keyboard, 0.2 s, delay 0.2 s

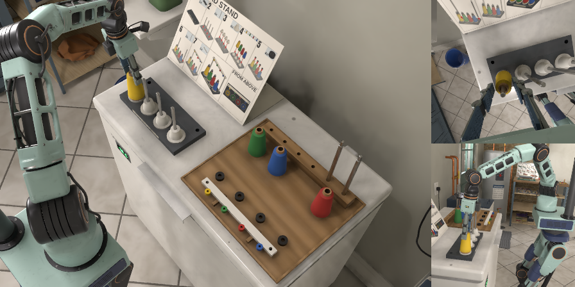R -274 1077 1035, 7 100 5, 63 -1 -77, 49. Base. Camera 1209, 0 82 58, 100 1 0

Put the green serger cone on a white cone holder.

> d1 r20 z8
